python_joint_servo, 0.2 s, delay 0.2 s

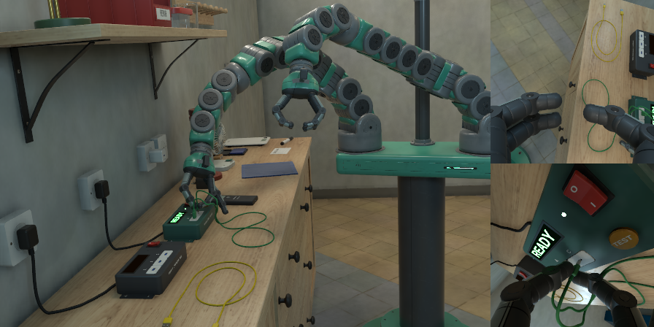R joints 46 17 -14 16 64 14 151, 809 -486 864, 60 16 -78, -70 58 -41, 40, tips 0 -7 143, 12 96 134, -12 6 143. L joints -64 21 15 1 -34 29 141, 764 -198 1065, 50 8 -86, 36 -93 13, 22, tips 0 20 129, 12 -19 131, -12 -19 131. Camera 1986 240 1279, -88 -42 -22, -42 91 -8
right.servo_j([0.804, 0.304, -0.244, 0.287, 1.110, 0.242, 2.627])
right.gripper.move(0.040)
right.move_thumb(0.000, -0.007, 0.143)
right.move_index(0.012, 0.096, 0.134)
right.move_middle(-0.012, 0.006, 0.143)
left.servo_j([-1.123, 0.362, 0.269, 0.009, -0.590, 0.507, 2.458])
left.gripper.move(0.022)
left.move_thumb(0.000, 0.020, 0.129)
left.move_index(0.012, -0.019, 0.131)
left.move_middle(-0.012, -0.019, 0.131)

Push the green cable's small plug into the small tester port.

right.servo_j([0.802, 0.306, -0.243, 0.287, 1.113, 0.241, 2.621])
right.gripper.move(0.025)
right.move_thumb(0.000, 0.006, 0.137)
right.move_middle(-0.012, -0.015, 0.131)
left.gripper.move(0.021)
left.move_middle(-0.012, -0.018, 0.131)
